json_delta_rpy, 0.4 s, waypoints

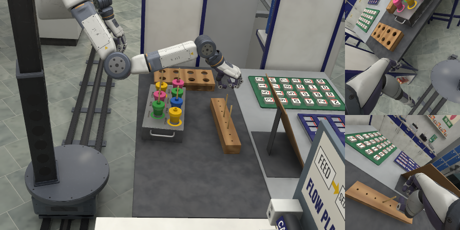R 634 -491 184, 8 -2 -100, 96 -25 8, 7, tips 17 31 107, 18 63 108, 6 44 74, -10 40 66, -21 39 59. L 267 83 130, -23 18 -96, -78 55 29, 96, tips 15 12 123, 21 -106 124, 4 -106 125, -13 -107 122, -28 -104 102. Base. Camera -28 -1654 953, 29 77 -57, 95 -30 7

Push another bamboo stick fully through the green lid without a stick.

{"right": {"position": {"x": 2.9, "y": 2.0, "z": -49.3}, "rotation": {"roll": -0.1, "pitch": -0.1, "yaw": 0.0}, "grip": 0.08, "thumb": {"thumb_x": 0.0, "thumb_y": -0.2, "thumb_z": -0.8}, "index": {"index_x": -0.1, "index_y": 0.6, "index_z": 0.1}, "middle": {"middle_x": 0.0, "middle_y": 0.1, "middle_z": 0.2}, "ring": {"ring_x": 0.0, "ring_y": 0.0, "ring_z": 0.2}, "little": {"little_x": 0.4, "little_y": 0.0, "little_z": -0.1}}, "left": {"position": {"x": -0.4, "y": 0.0, "z": 0.1}}, "base": {"forward": 0.0, "left": -0.2, "turn_left": 0.0}}
